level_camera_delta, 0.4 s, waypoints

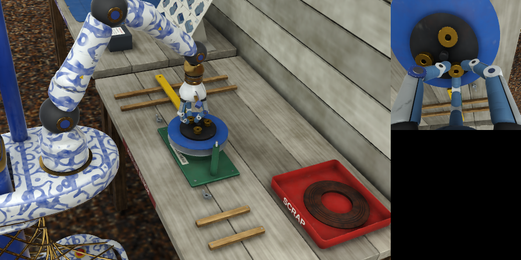R 40 927 1284, 0 100 0, -95 0 31, 22, tips 0 -19 146, 17 9 146, -16 10 146. Base. Camera 1063, 4 61 79, 100 -6 0

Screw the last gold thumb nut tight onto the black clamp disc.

R500499500500611500485t500511494i483493491m516489491 B500500500
